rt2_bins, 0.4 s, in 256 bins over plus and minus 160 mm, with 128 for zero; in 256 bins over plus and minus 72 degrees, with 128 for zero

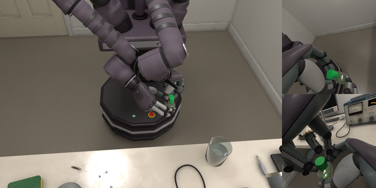R 586 70 44, -6 80 -60, 100 9 2, 46, tips 13 9 140, 24 70 141, 7 71 141, -10 37 57, -23 36 52. L 582 73 79, 0 -1 -100, 72 -70 1, 18, tips 17 -25 139, 24 -58 140, 7 -59 140, -9 -37 57, -23 -35 52. Camera 1140 -81 716, -68 5 -74, 7 100 0

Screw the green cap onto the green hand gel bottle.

0 128 128 128 128 128 128 185 128 128 128 128 128 128 128 128 128 128 128 128 128 128 128 130 128 128 128 128 58 248 128 128 128 128 128 128 128 128 128 128 128 128 128 128 128
